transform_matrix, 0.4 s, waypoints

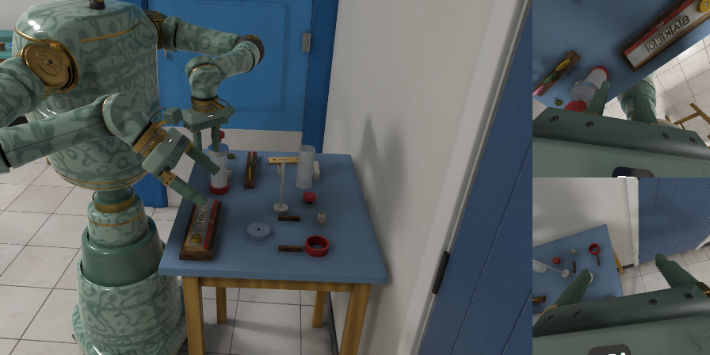R 479 -310 268, 76 16 -63, 20 -98 0, 110. L 343 -12 176, 1 0 -100, -57 -82 -1, 40. Base. Camera 798 -978 717, -24 83 -51, 95 30 3
right matrix: 0.620 0.203 0.758 0.479 0.132 -0.979 0.155 -0.310 0.773 0.004 -0.634 0.268; gripper: 0.110
left matrix: 0.819 -0.574 0.010 0.343 -0.574 -0.819 0.004 -0.012 0.006 -0.009 -1.000 0.176; gripper: 0.040
base: 0.000 0.000 0.000

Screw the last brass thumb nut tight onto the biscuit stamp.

right matrix: 0.620 0.204 0.758 0.480 0.129 -0.979 0.158 -0.313 0.774 0.000 -0.633 0.267
left matrix: 0.818 -0.575 0.009 0.343 -0.575 -0.818 0.008 -0.015 0.003 -0.012 -1.000 0.176
base: -0.006 0.007 0.017
